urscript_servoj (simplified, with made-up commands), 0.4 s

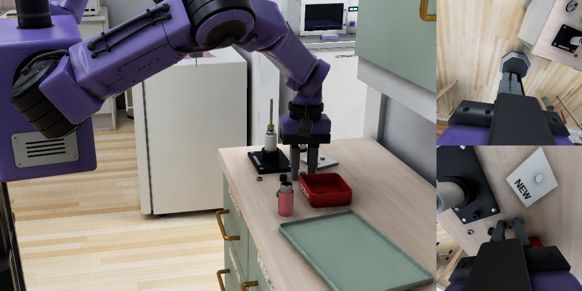R joints 125 24 38 91 -35 -69 -13, 543 -165 12, 0 0 -100, 96 -27 0, 24. L joints 152 41 53 114 -15 -101 87, 403 157 217, 0 0 -100, 0 -100 0, 5. Torso joints 777. Base. Camera 90 -1077 467, 26 89 -36, 96 -29 -2
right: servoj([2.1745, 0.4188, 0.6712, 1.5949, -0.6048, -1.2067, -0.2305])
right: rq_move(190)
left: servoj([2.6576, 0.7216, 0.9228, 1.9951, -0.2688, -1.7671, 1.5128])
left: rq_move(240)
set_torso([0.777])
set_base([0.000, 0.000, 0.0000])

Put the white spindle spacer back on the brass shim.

right: servoj([2.1755, 0.4189, 0.6718, 1.5938, -0.6027, -1.2092, -0.2307])
right: rq_move(255)
left: rq_move(255)
set_base([0.000, 0.000, 0.0002])
